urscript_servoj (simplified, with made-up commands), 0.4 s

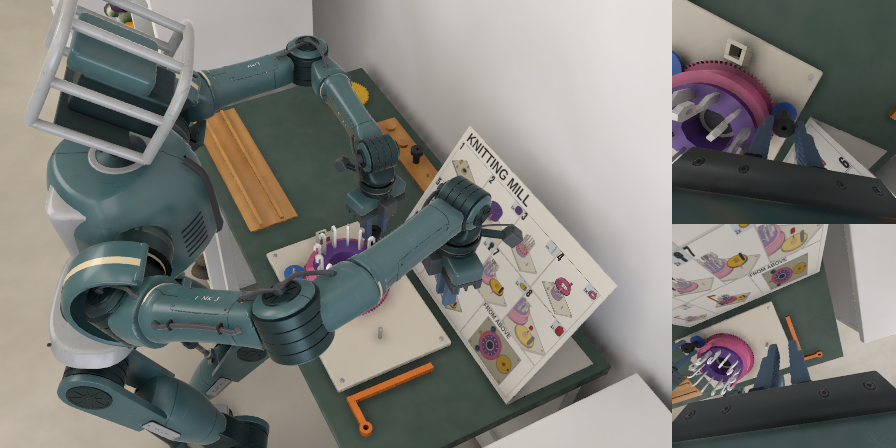R joints 119 27 -114 75 -62 89 27, 537 -170 221, 0 0 -100, 25 -97 0, 14. L joints 88 32 -91 101 -92 88 -166, 448 102 70, 0 0 -100, 82 57 0, 29. Torso joints 320. Base. Camera 334 -840 1143, 3 67 -74, 100 -4 0
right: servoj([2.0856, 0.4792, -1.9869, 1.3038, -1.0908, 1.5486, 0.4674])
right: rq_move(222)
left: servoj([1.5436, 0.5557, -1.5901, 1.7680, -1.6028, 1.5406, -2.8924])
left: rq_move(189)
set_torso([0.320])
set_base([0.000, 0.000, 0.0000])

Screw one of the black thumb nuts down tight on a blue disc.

right: servoj([2.0837, 0.4802, -1.9879, 1.3068, -1.0923, 1.5452, 0.4688])
left: servoj([1.5451, 0.5555, -1.5915, 1.7674, -1.6022, 1.5395, -2.8407])
left: rq_move(154)
set_torso([0.321])
set_base([0.000, 0.000, 0.0001])
